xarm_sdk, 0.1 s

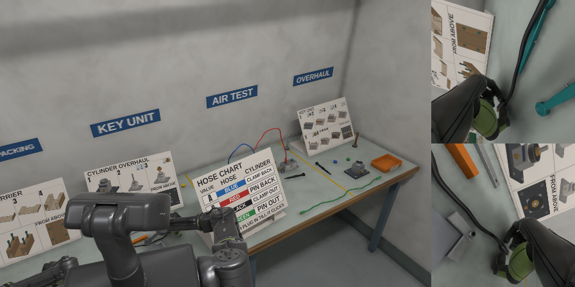R 602 -99 -1, 13 -48 -87, 96 27 0, 11, tips 17 28 106, 18 65 107, 7 43 74, -10 40 66, -21 39 60. L 449 436 1, -16 62 -77, -97 -25 0, 1, tips 16 -35 106, 19 -58 107, 7 -45 63, -11 -43 56, -23 -42 51. Base. Camera -362 -125 1055, 84 -15 -52, -21 -98 -5
right.set_servo_cartesian([601.7, -99.1, -1.3, 179.9, 29.6, 105.6])
right.set_gripper_position(100)
right.move_thumb(17.1, 28.0, 105.9)
right.move_index(17.6, 65.3, 106.9)
right.move_middle(6.7, 43.2, 73.8)
right.move_ring(-9.7, 40.0, 66.1)
right.move_little(-21.3, 39.4, 59.5)
left.set_servo_cartesian([448.6, 435.9, 1.1, 179.8, 39.8, -75.5])
left.set_gripper_position(12)
left.move_thumb(15.6, -35.1, 106.0)
left.move_index(19.0, -57.6, 107.2)
left.move_middle(6.6, -45.3, 62.7)
left.move_ring(-10.6, -43.3, 55.6)
left.move_little(-22.6, -42.4, 50.9)
base.move(0.0, 0.0, 0.0)

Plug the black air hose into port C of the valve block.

right.set_servo_cartesian([600.9, -100.6, -3.9, 180.3, 29.7, 105.7])
right.set_gripper_position(105)
right.move_thumb(17.9, 28.3, 106.1)
right.move_index(17.2, 66.1, 108.1)
right.move_middle(6.7, 43.3, 73.9)
right.move_ring(-9.7, 39.9, 65.6)
right.move_little(-21.2, 38.9, 59.9)
left.set_servo_cartesian([448.2, 436.0, -0.6, 179.5, 40.1, -75.7])
left.set_gripper_position(0)
left.move_thumb(20.3, -56.1, 93.9)
left.move_index(23.1, -38.6, 93.1)
left.move_middle(6.6, -45.2, 62.8)
left.move_ring(-10.7, -43.4, 55.4)
left.move_little(-21.6, -41.7, 50.6)
